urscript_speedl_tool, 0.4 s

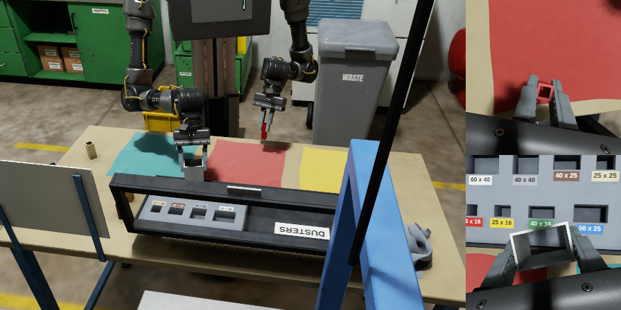R -125 764 967, 3 91 -42, -100 -1 -9, 59. L 114 776 1214, -19 91 -38, -90 0 44, 15. Base. Camera 884, 0 60 80, 100 0 0

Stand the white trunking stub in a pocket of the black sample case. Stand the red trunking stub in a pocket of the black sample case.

speedl(in_tool([0.138, -0.109, 0.069, -0.13, 0.01, 0.30]), a=5) # right
rq_move(125) # right
speedl(in_tool([0.000, 0.000, 0.000, 0.00, 0.00, 0.00]), a=5) # left
rq_move(228) # left
set_base([0.000, 0.000, 0.000])
